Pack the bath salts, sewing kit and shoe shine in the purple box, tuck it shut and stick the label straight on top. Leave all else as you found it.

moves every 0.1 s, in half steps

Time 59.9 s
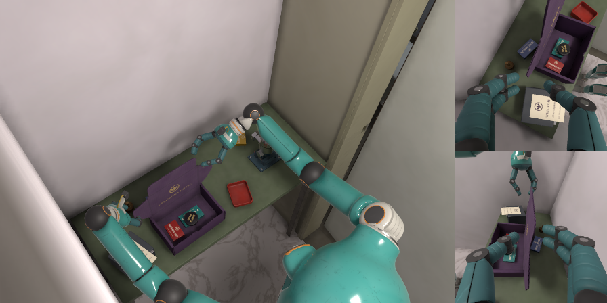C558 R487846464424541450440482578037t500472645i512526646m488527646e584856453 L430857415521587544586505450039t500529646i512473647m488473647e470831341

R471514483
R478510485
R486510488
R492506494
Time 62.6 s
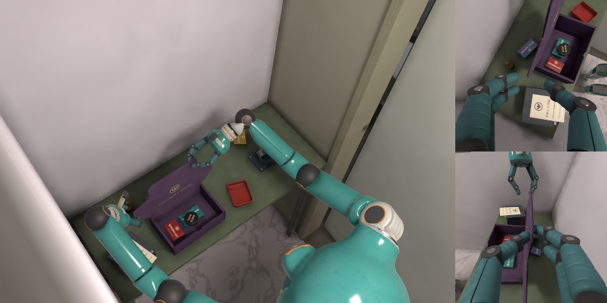C558 R481849461424542450439483577000t500491645i512509646m488505646e581855451 L430857415521587544586505450039t500529646i512473647m488473647e470831341

R502500496504500506500t500525485i500481490m500480489
R508500490514500514500m500480489
R514500486523500517500
R515500481527500521500
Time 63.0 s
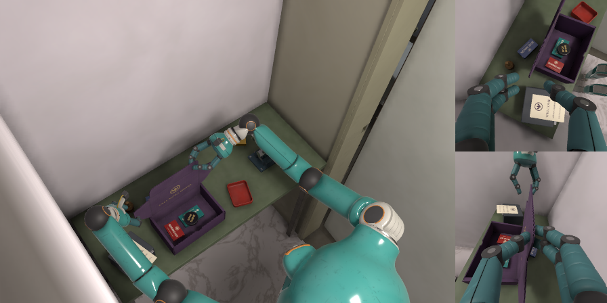C558 R483849459420540455442468575000t500492644i512508646m488504646e584860450 L430857415521587544586505450039t500529646i512473647m488473647e470831341

R515502481529500523500
R515504479529500523500
R515504481529500523500
R515504481529500525500i500479490m500482490
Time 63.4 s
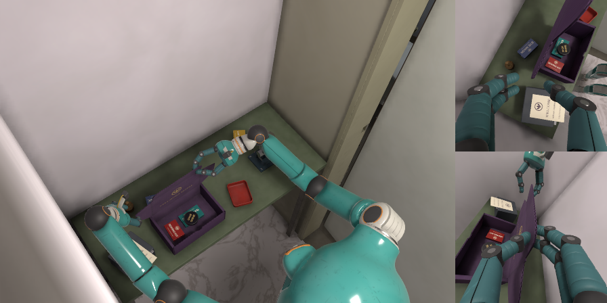C558 R486850455413535464450443565000t500492644i512510646m488503646e590869447 L430857415521587544586505450039t500529646i512473647m488473647e470831341

R515506481529500525500
R515506481529500523500
R513506484529498523500i500477488
R513508484531500523500
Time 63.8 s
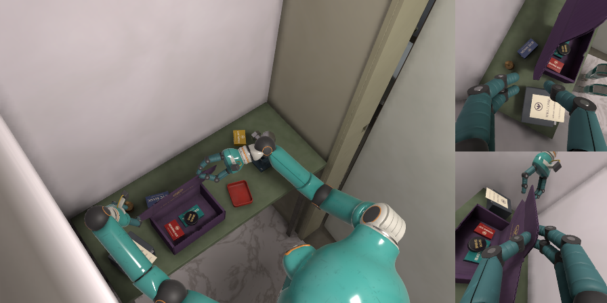C558 R489851451408526470462422550000t500492644i512511647m488503646e597877443 L430857415521587544586505450039t500529646i512473647m488473647e470831341

R512510486531500523500e525534471
R510510488531500523500
R508510492531500525500
R508512492531500523500
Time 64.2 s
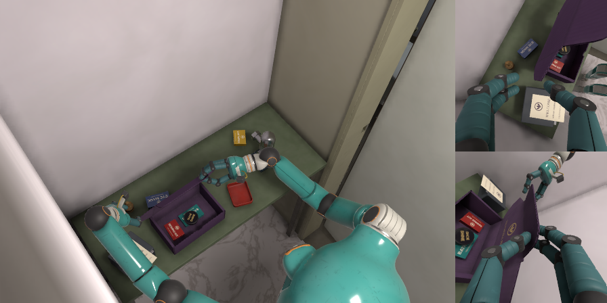C558 R491853448404516475477408531000t500492644i512511647m488503646e602884437 L430857415521587544586505450039t500529646i512473647m488473647e470831341

R506510494531500523500t500523486i500475487m500484491
R506510494531500523500
R506512494531500523500
R504514494531500523500
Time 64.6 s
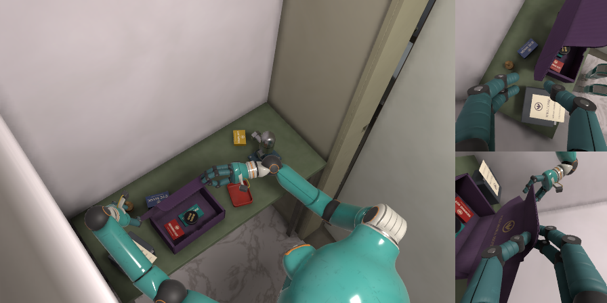C558 R492855447403505477493401509000t500492644i512511647m488503646e607888433 L430857415521587544586505450039t500529646i512473647m488473647e470831341

R504516496531500523500
R504516498531500525500e509518474
R502516498531502523500
R502516498531502523500
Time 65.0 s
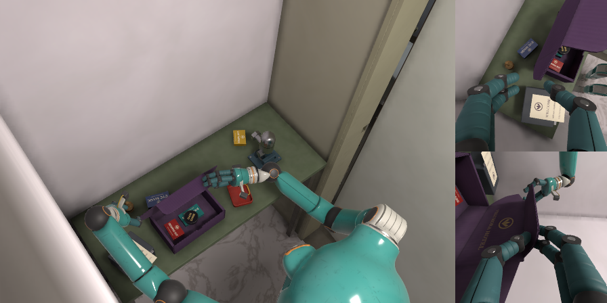C558 R493858446403493477510401487000t500492644i512511647m488503646e609892427 L430857415521587544586505450039t500529646i512473647m488473647e470831341

R500516498531500523500
R498518500533502523500
R498518502533502523500 L500502500
R498516502531500523500
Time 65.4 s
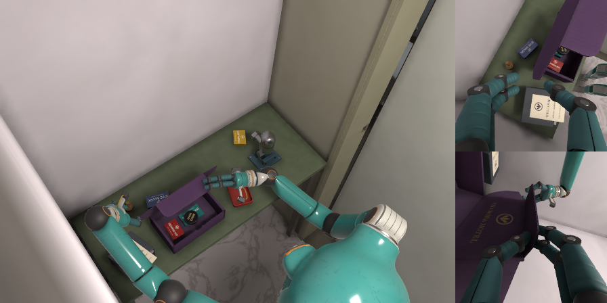C558 R493862446405481474527410466000t500492644i512511647m488503646e608894422 L430857415521587544586505450039t500529646i512473647m488473647e470831341

R498514502531500523500
R496514502533502523500
R494514504533502523500
R494514504531500523500t500523487i500475486m500484492
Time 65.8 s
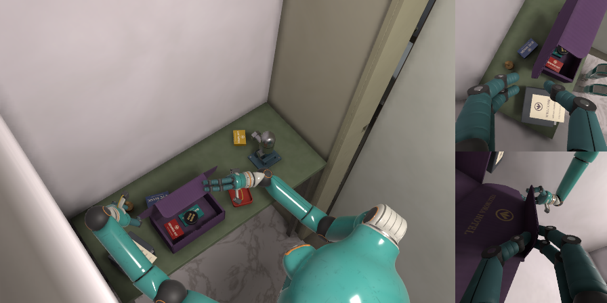C558 R492864447409471469542426448000t500492644i512511647m488503646e603894419 L430857415521587544586505450039t500529646i512473647m488473647e470831341

R494512504529500521500
R496512504525502519500
R496508504518502513500
hold
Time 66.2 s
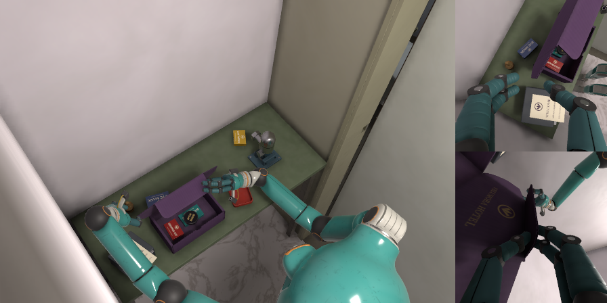C558 R492866447413466465549439438000t500492644i512510646m488503646e598892419 L430857415521587544586505450039t500529646i512473647m488473647e470831341

R500500500
R500500500502500500500
R500500500
hold
R500498500496500496500t500512494i500487494m500492496
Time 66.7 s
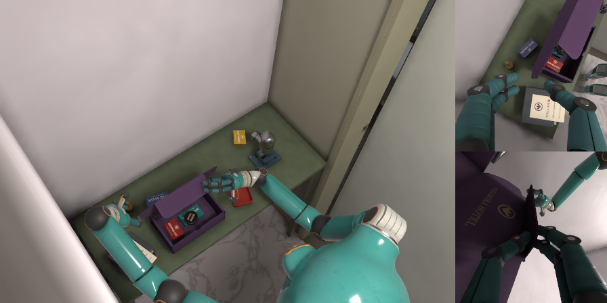C558 R492866447413466464550440437000t500492644i512510646m488503646e598892419 L430857415521587544586505450039t500529646i512473647m488473647e470831341

R498494502484500487500t500501500i500499500m500499500
R496490504475500481500t500499500i500501500m500501500
R496490504473500479500t500497500i500502500m500502500
R496492506471500477500t500496499i500503499m500503499
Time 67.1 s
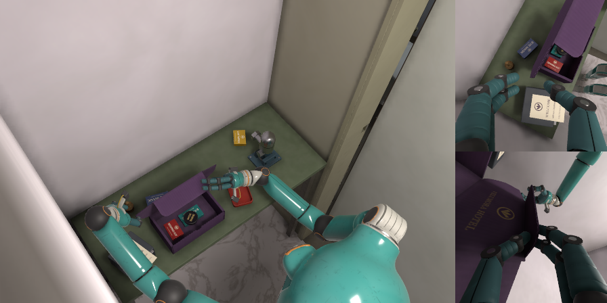C558 R491864448409472469541425448002t500490645i512514647m488506647e601893420 L430857415521587544586505450039t500529646i512473647m488473647e470831341

R496492506471500477500t500491500i500507499m500512499
R494490506471500477500t500483501i500516499m500522499 L500500500
R496490506471500477500t500484501i500518499m500523499
R496488504471500477500i500515498m500515500
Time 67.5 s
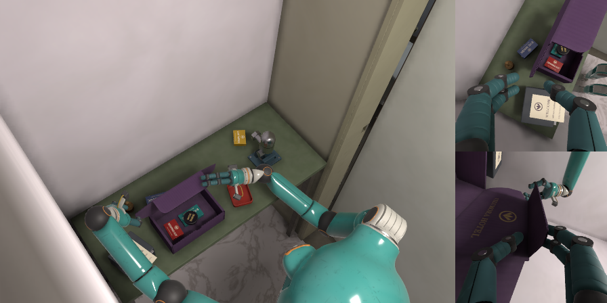C558 R490863450405481474528411464026t500479645i512525647m488520646e604892424 L430857415521587544586505450039t500529646i512473647m488473647e470832341

R498488502469500477500i500510498m500505500
R500488502469500477500i500505499
R500490500471498477500i500501500m500498501
R500488500471498477500i500499500
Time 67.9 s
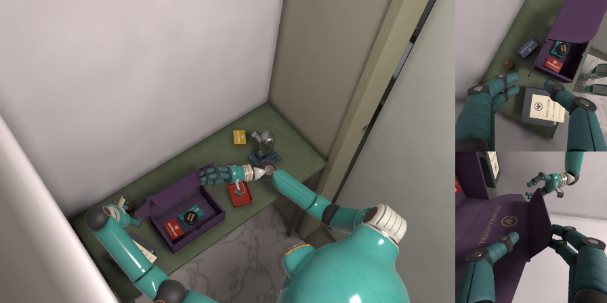C558 R489861450403494477509401488045t500471645i512538645m488529646e607890430 L430857415521587544586505450039t500529646i512473647m488473647e470831341

R500488500469500477500i500494501
R500488500469500477500i500493501
R502488500471498477500
R504490504471500477500
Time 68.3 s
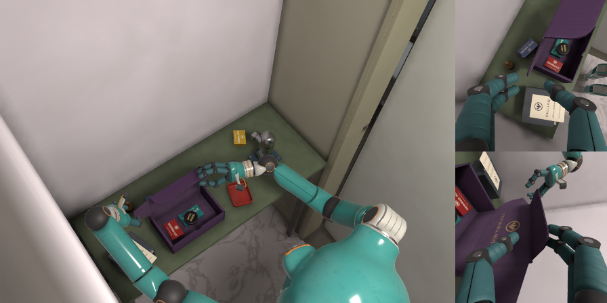C558 R490859450403504477494401508042t500471645i512533646m488528647e607886436 L430857415521587544586505450039t500529646i512473647m488473647e470831341

R508488506471500477500
R510486508469500477500i500498500
R510486508471500479500i500497500
R514488508473498479500
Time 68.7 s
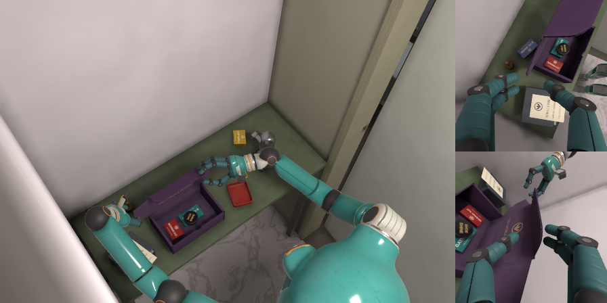C558 R492856452405517475475409532040t500471645i512530646m488528647e607882441 L430857415521587544586505450039t500529646i512473647m488473647e470831340

R520486511473498479500
R526484513473500481500
R530484513473500479500
R530484515477500481500
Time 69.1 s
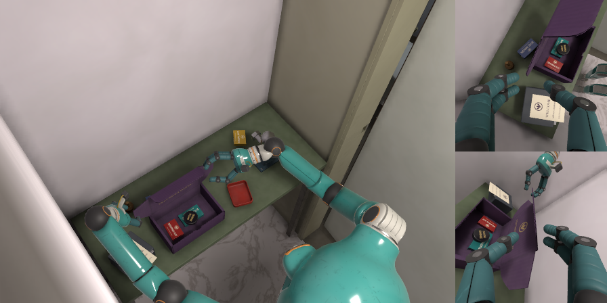C558 R497853454408526471462422550039t500471645i512528646m488528647e608878446 L430857415521587544586505450039t500529646i512473647m488473647e470831341

R530486515486500486500
R526492513490504488500
R521494515492508486500
R515496516491512482500
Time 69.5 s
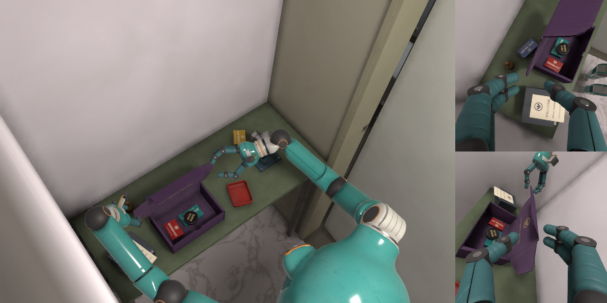C558 R503850458410533471456432558039t500471645i512528646m488528647e610875450 L430857415521587544586505450039t500529646i512473647m488473647e470831341

R509498516489516476500
R503498516487518472500
R501500516487520470500
R503500516487520470500
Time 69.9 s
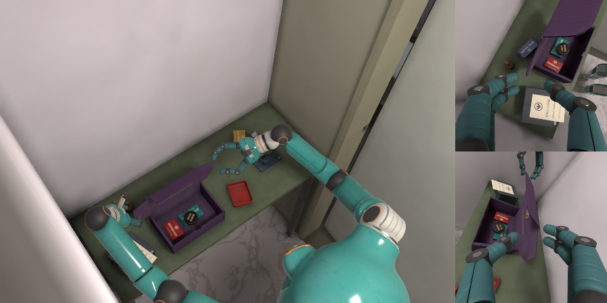C558 R504850461415548479453446570039t500471645i512528646m488528647e609869455 L430857415521587544586505450039t500529646i512473647m488473647e470831341

R503500518489520472500
R503500518489520472500
R501500516487520470500
R499502516487520470500
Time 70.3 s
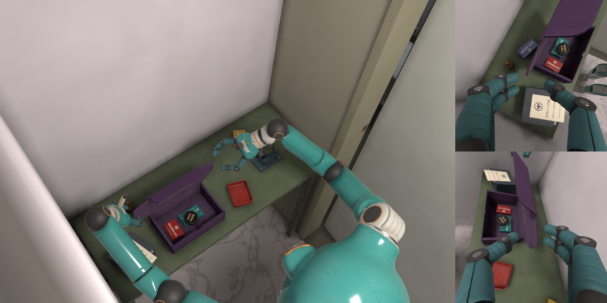C558 R505851465423562486454461580039t500471645i512528646m488528647e605861459 L430857415521587544586505450039t500529646i512473647m488473647e470831341

R499502516487520470500
R499504516487520470500
R499502518489520472500
R499502516489520472500
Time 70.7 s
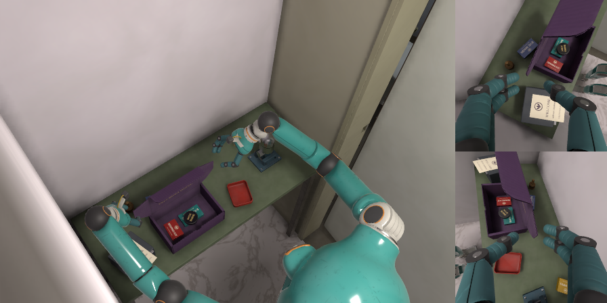C558 R505852469438578490462481591039t500471645i512528646m488528647e598852462 L430857415521587544586505450039t500529646i512473647m488473647e470831341

R498504514489518474500
R494510510491514480500
R490516508493510484500
R490520504496508490500
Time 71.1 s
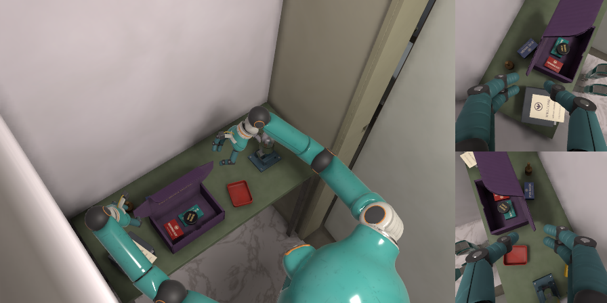C558 R505853472449585490470493595039t500471645i512528646m488528647e592847462 L430857415521587544586505450039t500529646i512473647m488473647e470831341

R490518500498504496500
R492516500500502498500
R496508500
hold
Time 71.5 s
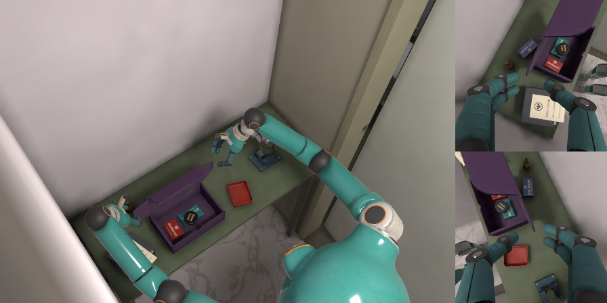C558 R503857472452587491473495596039t500471645i512528646m488528647e591847461 L430857415521587544586505450039t500529646i512473647m488473647e470831341

hold
R490514500498502498500 L505510516498502498500
R482528503 L509522530
R478536503498502498500 L511532532498502498500
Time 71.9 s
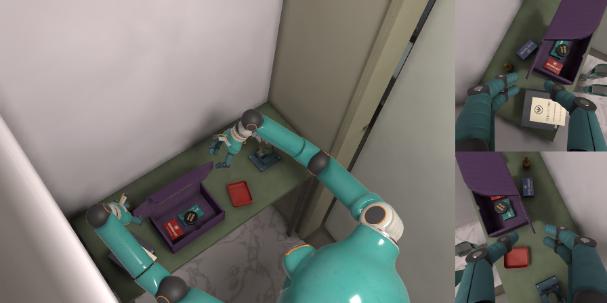C558 R501860472453588490473496596039t500471645i512528646m488528647e589848460 L431859418522587543586504449039t500529646i512473647m488473647e471830344

R480536499 L511536526
R482530497 L511534520
R486524496 L508530514
R490520498 L504524512
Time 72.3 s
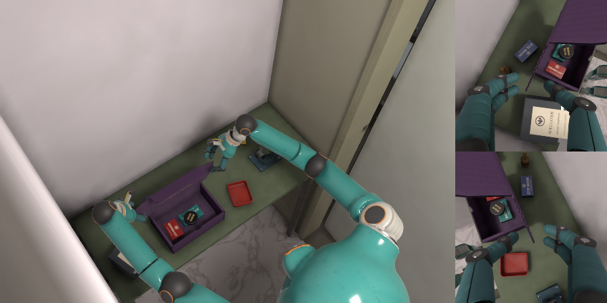C558 R497867472453588490474497597039t500471645i512528646m488528647e587850458 L434867422523588543585503448039t500529646i512473647m488473647e473831347

R492516498 L504520510
R494510498
hold
L500500500
